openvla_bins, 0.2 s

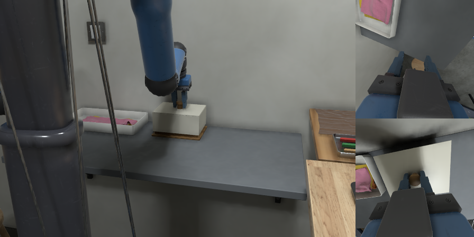R 9 -59 1516, 7 86 51, 96 8 -25, 29. L -511 -55 1430, 7 86 51, -10 51 -85, 56. Base. Camera 1360, -1 -95 -33

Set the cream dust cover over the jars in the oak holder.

128 131 129 128 128 128 46 128 128 128 128 128 128 152 128 128 128
